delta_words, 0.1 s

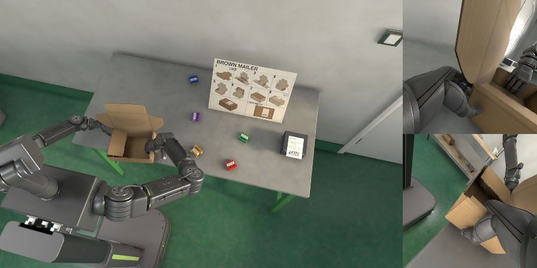R -296 1437 542, 2 100 0, -99 2 11, 4, tips 15 30 103, 18 46 103, 4 47 103, -10 48 102, -23 49 92. L -503 1403 659, 72 46 -52, -60 5 -80, 31, tips 10 -9 104, 19 -56 107, 3 -49 106, -11 -59 102, -23 -60 92. Base. Camera 2237, -2 91 41, 100 3 0

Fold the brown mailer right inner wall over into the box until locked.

R right 3 up 2 away 3 ccw 2 tipright 1 close 4t502529485i499487495m500495499r500495498l500500500 L left 2 up 2 away 2 tipaway 0 open 19t503510500i499484498m500483499r500490500l501491500 B500500500
